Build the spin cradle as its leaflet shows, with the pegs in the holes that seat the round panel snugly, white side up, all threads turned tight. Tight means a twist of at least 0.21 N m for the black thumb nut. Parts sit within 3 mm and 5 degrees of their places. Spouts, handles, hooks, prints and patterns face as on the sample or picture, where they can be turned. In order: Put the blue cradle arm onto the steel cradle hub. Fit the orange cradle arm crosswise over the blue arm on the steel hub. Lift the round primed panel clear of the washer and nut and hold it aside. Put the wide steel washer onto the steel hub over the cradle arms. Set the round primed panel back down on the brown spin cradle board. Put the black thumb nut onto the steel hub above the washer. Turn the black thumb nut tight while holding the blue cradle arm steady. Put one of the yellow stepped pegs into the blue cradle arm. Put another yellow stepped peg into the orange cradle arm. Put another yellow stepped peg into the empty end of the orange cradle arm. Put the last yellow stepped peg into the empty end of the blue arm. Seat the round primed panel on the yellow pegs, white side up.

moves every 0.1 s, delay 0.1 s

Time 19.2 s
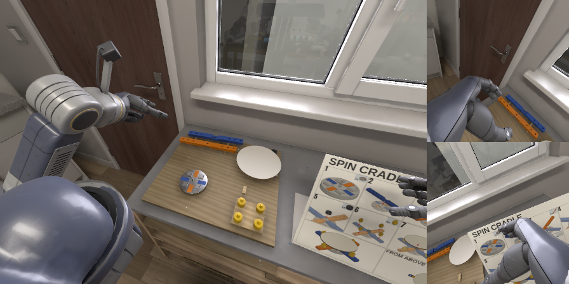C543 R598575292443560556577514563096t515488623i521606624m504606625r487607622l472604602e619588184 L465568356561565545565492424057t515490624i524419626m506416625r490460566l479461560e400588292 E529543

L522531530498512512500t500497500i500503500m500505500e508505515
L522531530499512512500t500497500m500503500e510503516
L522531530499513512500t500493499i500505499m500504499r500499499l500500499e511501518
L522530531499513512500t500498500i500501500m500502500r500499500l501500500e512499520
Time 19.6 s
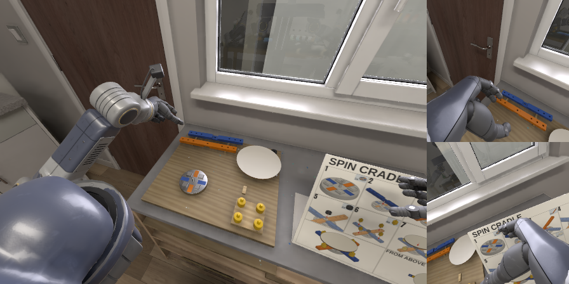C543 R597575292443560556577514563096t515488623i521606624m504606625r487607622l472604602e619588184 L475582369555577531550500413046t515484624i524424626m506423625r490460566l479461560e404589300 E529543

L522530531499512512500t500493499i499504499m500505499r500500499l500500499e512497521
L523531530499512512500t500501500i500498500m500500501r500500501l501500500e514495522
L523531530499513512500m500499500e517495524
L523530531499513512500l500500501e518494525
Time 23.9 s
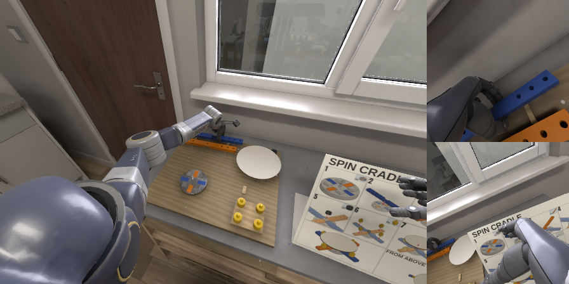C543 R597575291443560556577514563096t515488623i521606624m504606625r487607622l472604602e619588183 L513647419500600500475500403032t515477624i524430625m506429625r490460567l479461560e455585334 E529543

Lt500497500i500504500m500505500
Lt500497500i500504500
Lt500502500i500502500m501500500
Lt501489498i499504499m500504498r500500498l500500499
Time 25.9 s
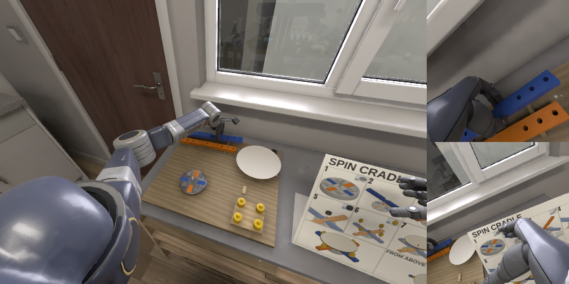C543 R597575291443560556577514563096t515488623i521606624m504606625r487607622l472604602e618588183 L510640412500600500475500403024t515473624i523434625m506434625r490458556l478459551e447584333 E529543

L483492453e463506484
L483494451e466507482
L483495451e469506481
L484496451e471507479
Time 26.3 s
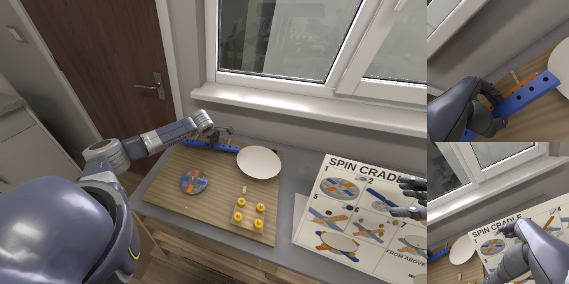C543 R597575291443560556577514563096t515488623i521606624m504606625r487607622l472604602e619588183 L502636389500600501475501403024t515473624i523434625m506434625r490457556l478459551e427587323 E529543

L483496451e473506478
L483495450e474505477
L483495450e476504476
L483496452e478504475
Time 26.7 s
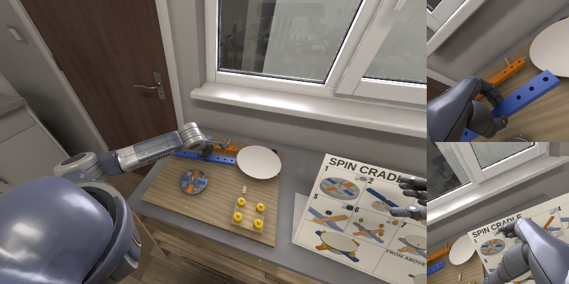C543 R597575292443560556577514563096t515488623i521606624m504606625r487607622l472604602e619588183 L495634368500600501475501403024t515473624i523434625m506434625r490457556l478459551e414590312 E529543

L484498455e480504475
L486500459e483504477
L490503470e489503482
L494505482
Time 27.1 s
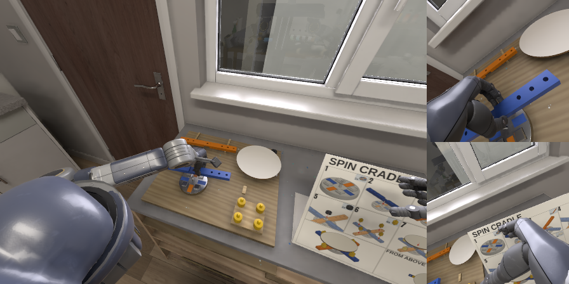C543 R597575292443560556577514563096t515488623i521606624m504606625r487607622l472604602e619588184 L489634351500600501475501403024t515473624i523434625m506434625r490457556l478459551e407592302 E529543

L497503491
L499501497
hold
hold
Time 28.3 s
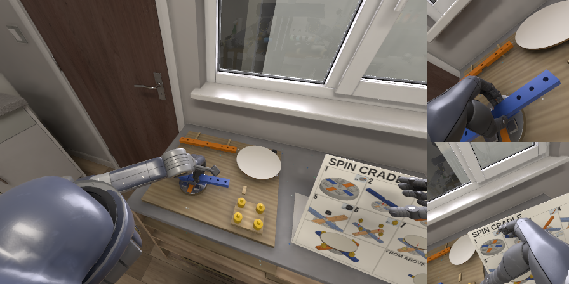C543 R597575292443560556577514563096t515488623i521606624m504606625r487607622l472604602e619588183 L489640350500600500476500403024t515473624i523434625m506434625r490457556l478459551e407594300 E529543

hold
L499501499
L499503499
L499505499
L500506499
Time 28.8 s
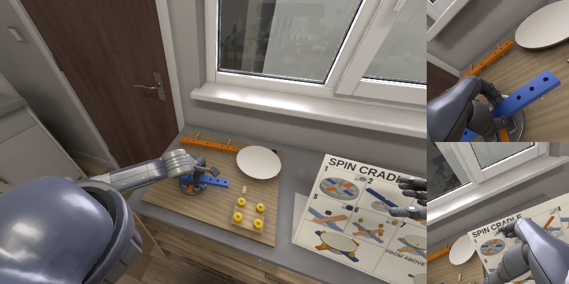C543 R597575292443560556577514563096t515488623i521606624m504606625r487607622l472604602e619588183 L489640350500600500476500403024t515473624i523434625m506434625r490457556l478459551e407595299 E529543

L500506499t501470489i499516495
L499506499
L499506499
L499504500
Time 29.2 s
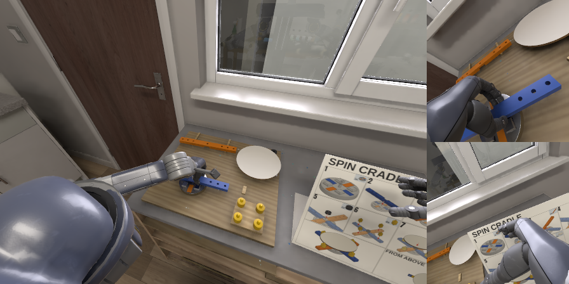C543 R597575292443560556577514563096t515488623i521606624m504606625r487607622l472604602e619588184 L489643350500600500476500403024t514473624i524434625m506434625r490457556l478459551e407596299 E529543

hold
L500500499
hold
hold
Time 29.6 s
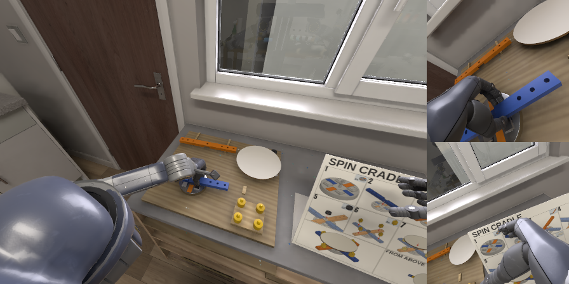C543 R597575292443560556577514563096t515488623i521606624m504606625r487607622l472604602e619588183 L489644350500600500476500403024t514473624i524434625m506434625r490457556l478459551e407597298 E529543

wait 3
L500499498
Lt503470489m499516493
hold
hold
Lt501484496i499508498m500509497
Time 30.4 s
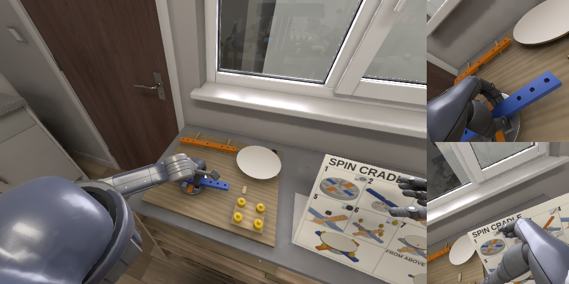C543 R597575292443560556577514563096t515488623i521606624m504606625r487607622l472604602e619588183 L489645350500600500476500403024t514473624i524434625m506434625r490457556l478459551e407597298 E529543

Lt499500500i500501500m501500500
L500498499t500501500i500499500m500499500
Lt500502500i500497500m500497500
Lt500503500i500496500m500497500
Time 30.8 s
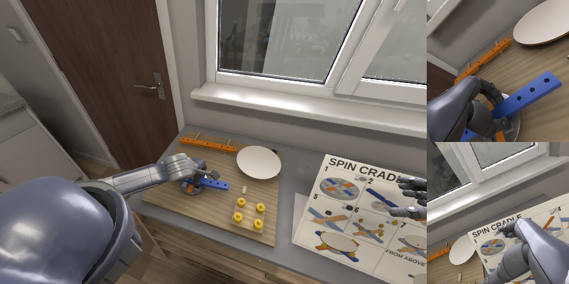C543 R597575292443560556577514563096t515488623i521606624m504606625r487607622l472604602e619588183 L489644350500600500476500403028t514475624i524433626m506432626r490457556l478459551e408597298 E529543

Lt500507500i500492500m500493500r500501502l500501502
L499499499t500508500m500493500r500504503l501503503
Lt501505500r500501505l500502505
Lm500498499r500501503l500501503
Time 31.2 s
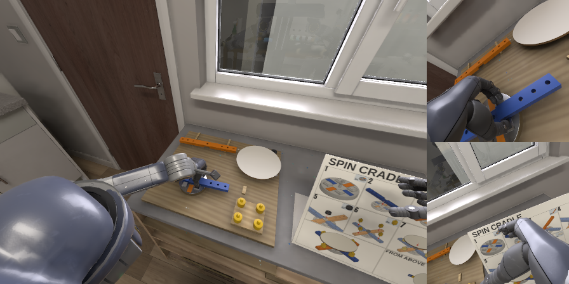C543 R597575292443560556577514563096t515488623i521606624m504606625r487607622l472604602e619588184 L489644350500600500476500403043t514483624i524425626m506424626r490460559l479461554e407596298 E529543

Li499499500r500499505l500500502
Ll501500502
L499500500r500499503
Lr500500502
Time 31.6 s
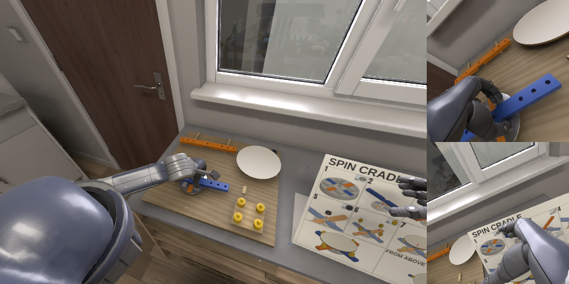C543 R597575292443560556577514563096t515488623i521606624m504606625r487607622l472604602e619588184 L489644350500600500476500403044t515483624i523424626m506424625r490459564l479461557e407596298 E529543

Ll500500502
hold
Lr500501501
L500494499l500500501
L500485499e499492507
L501483506e501490512
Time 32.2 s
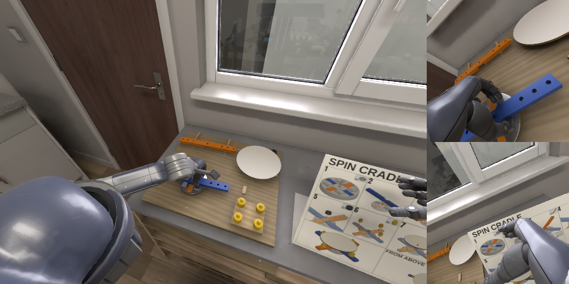C543 R597575292443560556577514563096t515488623i521606624m504606625r487607622l472604602e619588183 L489643350500600500476500403044t515483624i523424626m506424625r490460566l479461559e407596299 E529543

L505490519e507493517
L509496533e514495523
L512498544500501500500e518494527
L513498549e521492529
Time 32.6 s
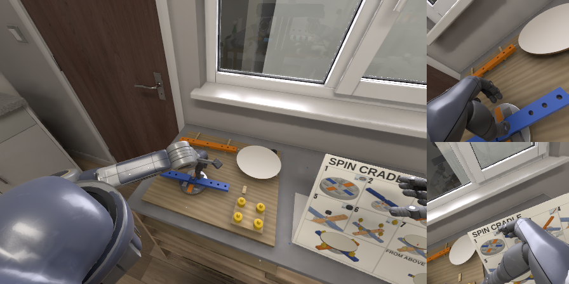C543 R597575292443560556577514563096t515488623i521606624m504606625r487607622l472604602e619588184 L492638358500600500476500403044t515483624i523424626m506424625r490460566l478461560e410592306 E529543

L514497551e523491528
L514497551501501500500e525490527
L513497551e527490526
L513498549e529491524
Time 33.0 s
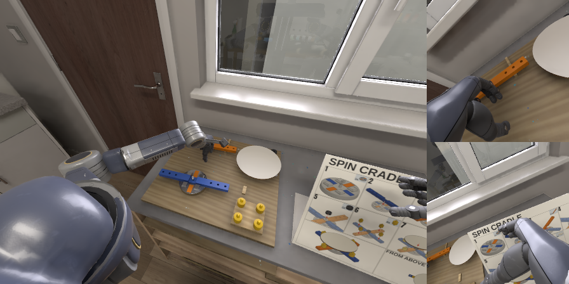C543 R597575292443560556577514563096t515488623i521606624m504606625r487607622l472604602e619588183 L498638381500600499474499403044t515483624i523424626m506424625r490460566l478461560e421588318 E529543

L513499547e530492521
L510502538e526494516
L506505525
L502504513501501500500
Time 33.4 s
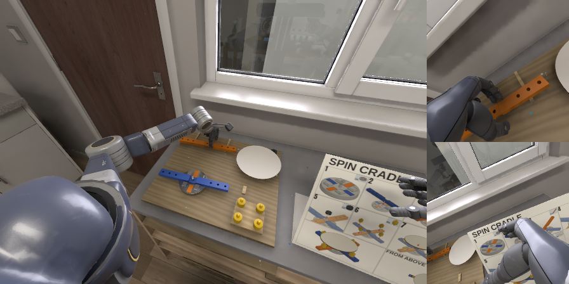C543 R597575291443560556577514563096t515488623i521606624m504606625r487607622l472604602e619588183 L504638401500600499474499404044t515483624i523424626m506424625r490460566l478461560e433584328 E529543

L500502504
hold
hold
hold
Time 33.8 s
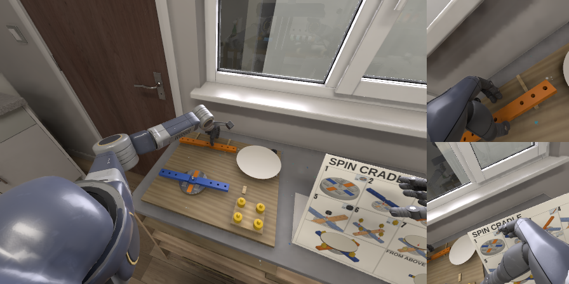C543 R597575291443560556577514563096t515488623i521606624m504606625r487607622l472604602e619588183 L504639404500600500473500404044t515483624i523424626m506424625r490460566l478461560e436584329 E529543

L499506499
L499512499
L499515499
L499515499
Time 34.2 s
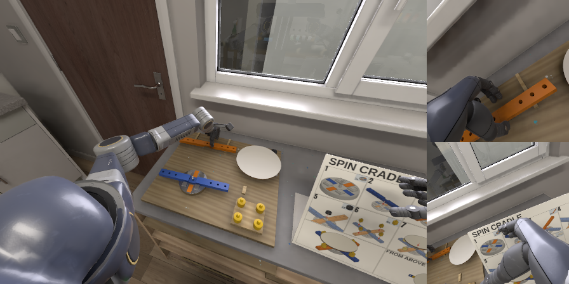C543 R597575291443560556577514563096t515488623i521606624m504606625r487607622l472604602e619588183 L504642404500600500473500404044t515483624i523424626m506424625r490460566l478461560e436586329 E529543

L499512499
L499508499
hold
L500500499
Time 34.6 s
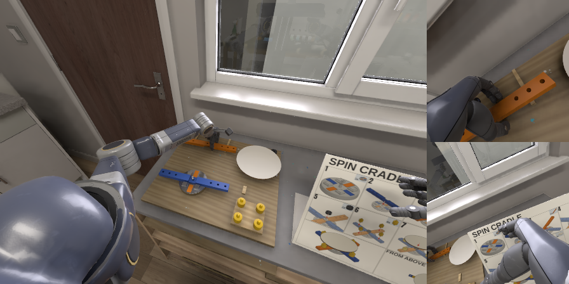C543 R597575291443560556577514563096t515488623i521606624m504606625r487607622l472604602e619588183 L504648404500600500473500404044t515483624i523424626m506424625r490460566l478461560e437589328 E529543

Lt500496500i500505500m500504500
Lt500495500
Lt500495500i500506500m500504500
Lt500496500i500506500m500504500
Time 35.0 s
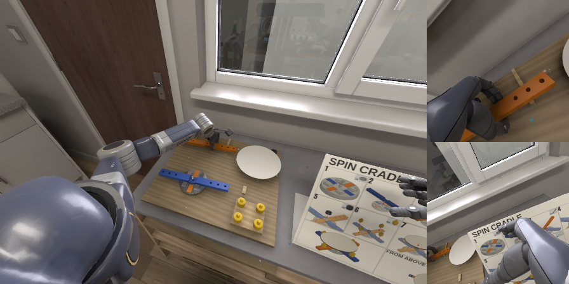C543 R597575291443560556577514563096t515488623i521606624m504606625r487607622l472604602e619588183 L504648404500600500473500404037t515479624i523428626m506427625r490460566l478461560e437589328 E529543

Lt500496500i500506500m500504500
Lt500496500i500506500m500504500
Lt500496500i500506500m500504500
Lt500501500i500501499m500504500
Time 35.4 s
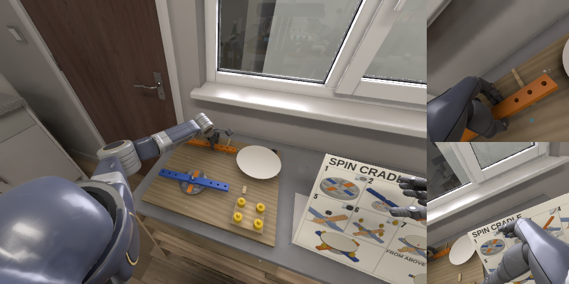C543 R597575291443560556577514563096t515488623i521606624m504606625r487607622l472604602e619588183 L504648404500600500473500404028t515476625i524434626m506432625r490460566l478461560e437589328 E529543

Li500500499m500504500
Lt500497499i500503499m500499500
Lt501484496i499509498m500504498r500500499l501500499
Lt502472492i498515496m500509496r500500497l501500497
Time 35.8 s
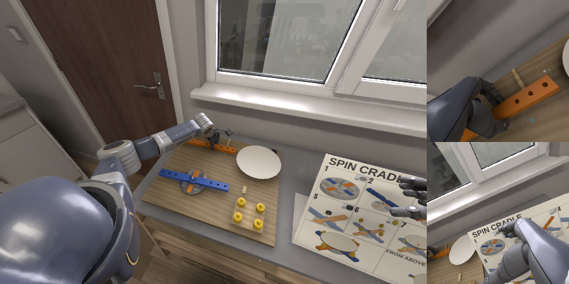C543 R597575291443560556577514563096t515488623i521606624m504606625r487607622l472604602e619588183 L504647404500600500473500404028t515478625i524435625m506434625r490460566l478461560e437589328 E529543

Lt503466488i497518494m499514494
Lm499514494r500500497l501500497
Lt504468488i498518494r500500497l501500497
hold
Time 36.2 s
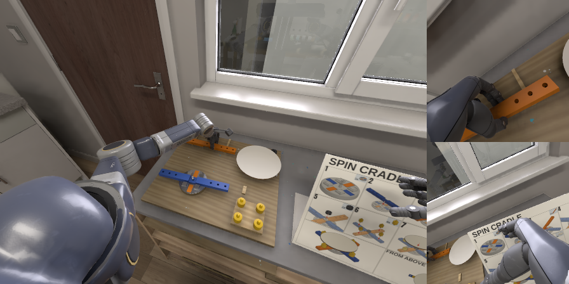C543 R597575291443560556577514563096t515488623i521606624m504606625r487607622l472604602e619588183 L504648404500600500473500404024t514474624i523436625m506434625r490460562l479461556e437589328 E529543

Lr500500497l500500498
hold
L499496499t505468488r499499497l500499498
L499492499
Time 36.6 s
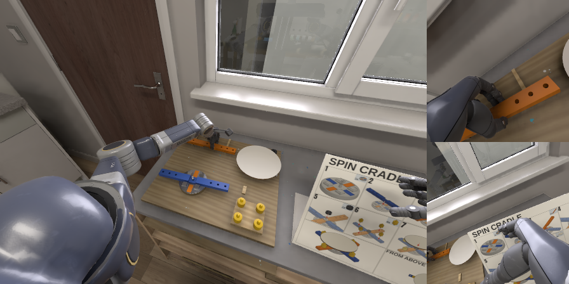C543 R597575291443560556577514563096t515488623i521606624m504606625r487607622l472604602e619588183 L504648404500600500473500404024t514474624i525436626m506434625r491460559l479461554e437589328 E529543

L500488500
L499486498i496519493r500499498l500499499e498491503
L497489492500504500500
L494494487500509500500
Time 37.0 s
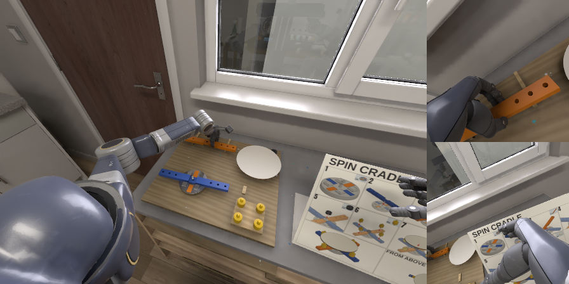C543 R597575291443560556577514563096t515488623i521606624m504606625r487607622l472604602e619588183 L504643404500600500473500404024t514474624i524436626m506434625r490459557l479460552e436587328 E529543

L493496481500513500500t505468488r500498499l500499499
L491496478500515500500
L490496476500517500500
L490496475500518500500e479500486
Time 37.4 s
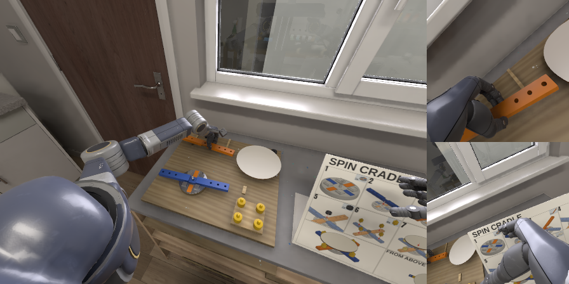C543 R597575291443560556577514563096t515488623i521606624m504606625r487607622l472604602e619588183 L501641397500600500456500410024t515474624i523436626m506435625r490457556l478458551e428587324 E529543

L491495475500517500500e480497487
L491495475500517500500e482498487
L490496475500518500500e483500486
L490496475500518500500e485501486
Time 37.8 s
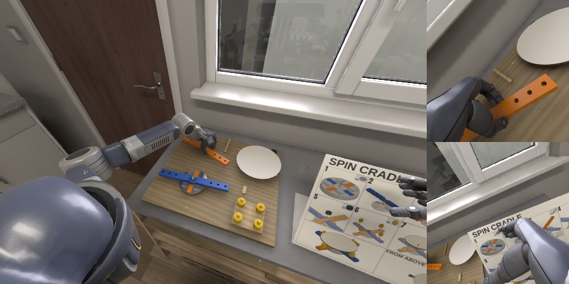C543 R597575291443560556577514563096t515488623i521606624m504606625r487607622l472604602e619588183 L497640385500600501431500427024t515474624i523436626m506435625r490457556l478458551e417587316 E529543

L490495475499517500500e487501487
L490495475499517500500e488500488
L490496476500518500500
L490496476500518500500
